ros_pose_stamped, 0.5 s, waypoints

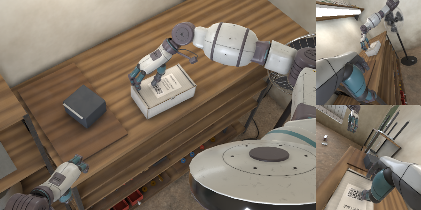R 661 -299 961, 5 16 -99, 32 93 17, 47, tips 24 26 153, 30 93 155, 6 94 154. L 491 154 1002, 12 -23 -96, -41 88 -26, 76, tips 21 -10 153, 30 -106 155, 6 -106 155. Base. Camera 26 310 2158, 37 -40 -84, -68 -74 5
right_pose: {position: {x: 0.6606, y: -0.2987, z: 0.9605}, orientation: {x: 0.161, y: 0.983, z: 0.086, w: 0.012}}
right_gripper: {position: 0.0466}
right_thumb: {thumb_x: 0.0237, thumb_y: 0.0263, thumb_z: 0.1528}
right_index: {index_x: 0.0298, index_y: 0.0932, index_z: 0.1545}
right_middle: {middle_x: 0.0058, middle_y: 0.0935, middle_z: 0.1543}
left_pose: {position: {x: 0.4908, y: 0.1540, z: 1.0023}, orientation: {x: -0.214, y: 0.968, z: -0.128, w: 0.033}}
left_gripper: {position: 0.0759}
left_thumb: {thumb_x: 0.0209, thumb_y: -0.0100, thumb_z: 0.1532}
left_index: {index_x: 0.0300, index_y: -0.1063, index_z: 0.1547}
left_middle: {middle_x: 0.0059, middle_y: -0.1062, middle_z: 0.1548}
base: {forward: 0.0000, left: 0.0000, turn_left: 0.000}

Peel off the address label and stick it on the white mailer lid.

right_pose: {position: {x: 0.6528, y: -0.3513, z: 0.9535}, orientation: {x: 0.161, y: 0.983, z: 0.086, w: 0.014}}
right_gripper: {position: 0.0549}
right_thumb: {thumb_x: 0.0192, thumb_y: 0.0178, thumb_z: 0.1536}
right_index: {index_x: 0.0298, index_y: 0.0926, index_z: 0.1545}
right_middle: {middle_x: 0.0058, middle_y: 0.0931, middle_z: 0.1542}
left_pose: {position: {x: 0.4909, y: 0.1532, z: 1.0025}, orientation: {x: -0.214, y: 0.968, z: -0.128, w: 0.033}}
left_gripper: {position: 0.0753}
left_thumb: {thumb_x: 0.0210, thumb_y: -0.0101, thumb_z: 0.1533}
left_index: {index_x: 0.0300, index_y: -0.1058, index_z: 0.1546}
left_middle: {middle_x: 0.0059, middle_y: -0.1057, middle_z: 0.1552}
